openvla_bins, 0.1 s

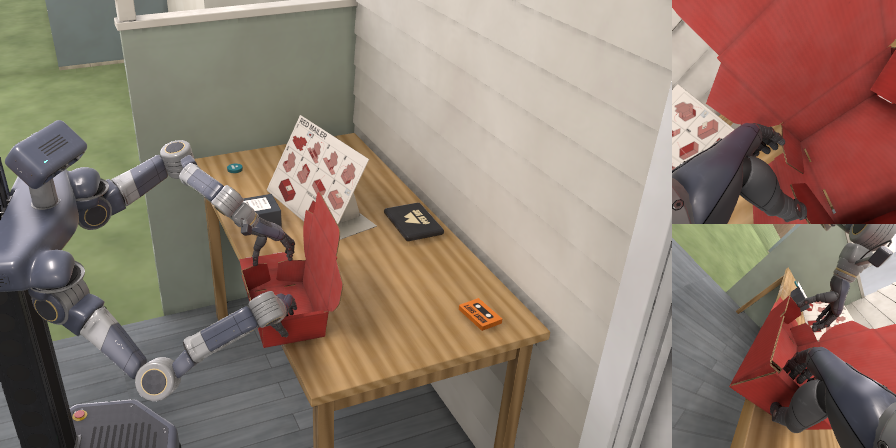R -139 273 1948, 30 68 67, -20 -64 74, 46, tips 15 25 124, 19 88 125, 3 85 125, -13 86 121, -28 87 109. L -184 102 2136, 0 85 53, -95 17 -26, 87, tips 14 4 124, 21 -97 125, 4 -97 125, -13 -98 122, -27 -96 106. Base. Camera 2085, 0 -85 -52

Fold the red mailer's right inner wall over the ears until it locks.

128 128 128 128 128 128 113 128 128 128 128 128 128 128 128 128 128 128 128 128 128 128 128 128 128 128 128 128 229 128 128 128 128 128 128 128 128 128 128 128 128 128 128 128 128 128 128
